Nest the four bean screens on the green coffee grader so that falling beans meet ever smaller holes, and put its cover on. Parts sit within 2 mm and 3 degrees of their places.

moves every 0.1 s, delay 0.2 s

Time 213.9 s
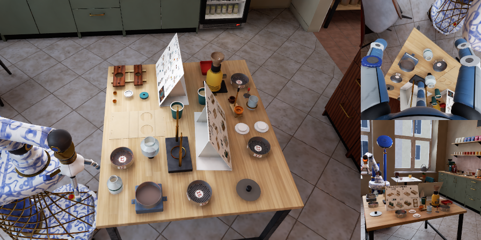C550 R410750388499600500478500598142t500418647i571541647m429541647e330681402

hold
R501503505
R504509514
R507516526
R509522536
R511526542
R512527545
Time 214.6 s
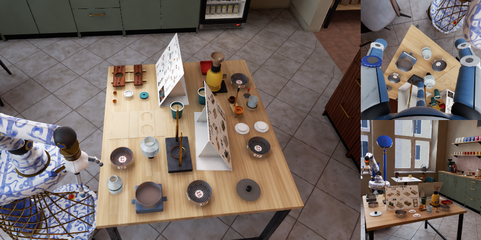C550 R412756398499600500478500598142t500418647i571541647m429541647e333680404

R512528546
R512528546
R512529546
R512529547501500499500
R512528547
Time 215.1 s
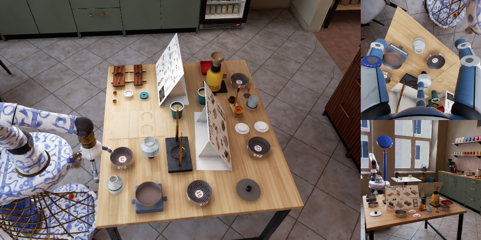C550 R418771422499600499478501598142t500418647i571541647m429541647e344679409

R512528546
R513528546
R513529546
R512529546
R512529546501500499500e540516514
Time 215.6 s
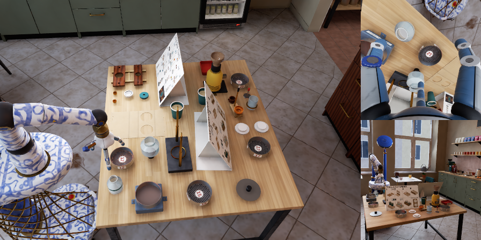C550 R425786446499600499478501598142t500418647i571541647m429541647e364684410

R510532541e538517516
R508537532e535519514
R505535519e529519507
R502529508e522518498
R500519501e513513494
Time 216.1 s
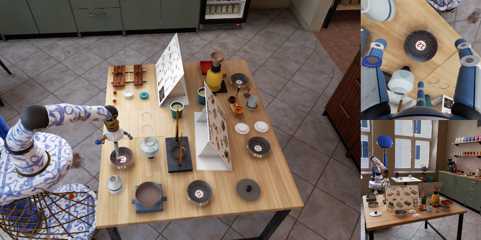C550 R429804464499600500478500598142t500418647i571541647m429541647e383694417

hold
R500501500
hold
hold
R502505500
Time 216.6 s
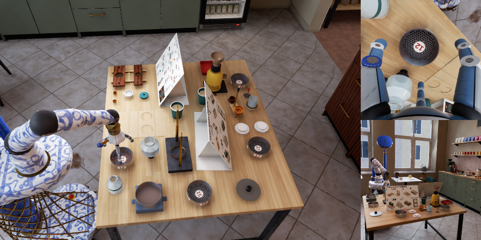C550 R429808464500600500478500598142t500418647i571541647m429541647e386698415

R504513499
R504522499e515518492
R503528498e520527486
R502530499e519526489
R500528500e515522494
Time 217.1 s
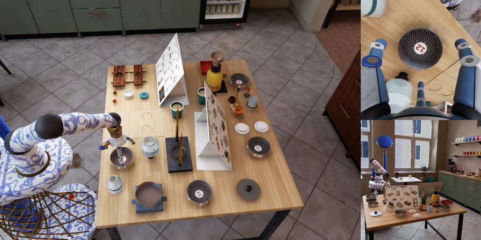C550 R431817464500600500478500598142t500418647i571541647m429541647e392705412

R499523500e512518495
R499517500e509515495
R500510500
R500504500
hold
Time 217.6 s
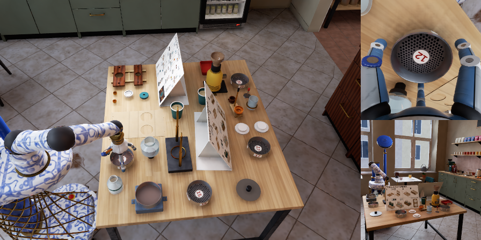C550 R431828464500600500478500598142t500418647i571541647m429541647e398714410

R500500500
R500500500t500506500i495497500m505497500
Rt500512500i490494500m510494500
Rt500511500i490494500m510494500
Rt500509499i491495499m509495499
Rt500506500i497498500m503498500
Rt500501500i499500500m499500500
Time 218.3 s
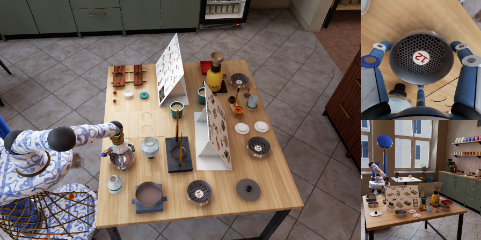C550 R431828464500600500478500598124t500430647i561535647m439535647e399714410

Rt500505503i485491502m515492502
Rt500517503i470482500m530483500
Rt500526502i461477497m539478497
Rt500527501m537479497
hold
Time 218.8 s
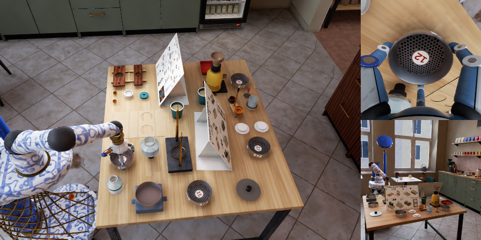C550 R431828464500600500478500598118t500431648i558533647m443533647e398714410

hold
R500491500
R500480500t500526501i463479497m536480497
R500466499
R501455499t500525502i464480498m534480498
R502448498
R502445497
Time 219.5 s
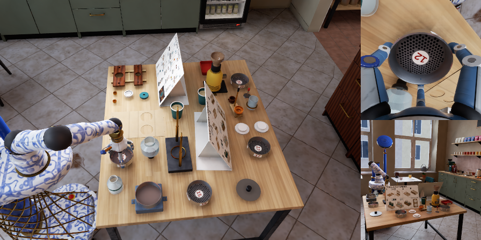C550 R431818464500600500478500598118t500432648i558533647m443533647e393707408

R505444494t500524501i465479498m534481498
R509446489
R517457478
R526470467
R532486459e499508486
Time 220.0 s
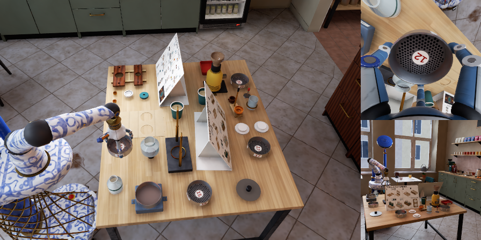C550 R434790460500600500478500598118t500431648i558533647m442533647e381698403

R534498455500500500500e505513486
R535506455e509518486
R535509455e511520487
R535512456e513522489
R534513456e514524491
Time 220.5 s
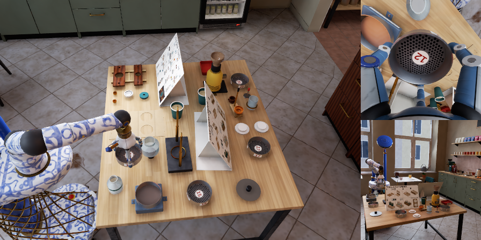C550 R451786438499600501478499598118t500431648i558533647m442533647e384706396

R534516456e515526493
R533518458e516527495
R530524462e517528497
R524528469i466478498m533480498
R515527482
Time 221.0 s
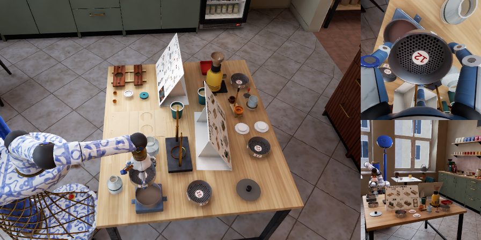C550 R468794416499600501478499598118t500431648i558533647m442533647e393721392

R506523493
R501513499
R500505500
hold
hold
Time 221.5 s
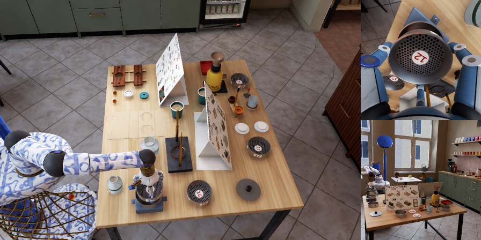C550 R474805409500600501478499598118t500431648i558533647m442532647e396727391

R496500497
R493501494
R493504494
R497506497
R499507499
